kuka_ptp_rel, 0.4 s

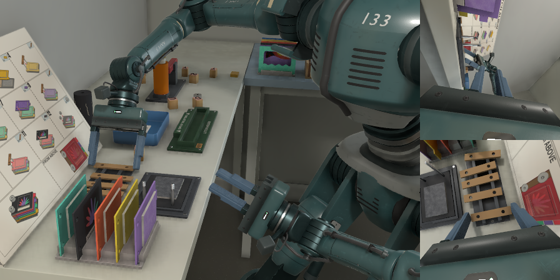R joints 70 75 -89 107 -84 41 -29, 466 -293 25, 35 45 -82, 79 -61 0, 90. L joints 37 30 -102 106 78 55 35, 335 -64 57, 58 -74 35, -32 19 93, 24. Torso joints 344. Base. Camera 753 637 517, -45 -79 -42, -87 48 2

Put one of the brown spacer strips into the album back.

R: PTP_REL {A1 1.14, A2 0.66, A3 0.92, A4 1.00, A5 0.28, A6 1.80, A7 0.80}
R: GRIP(86.0)
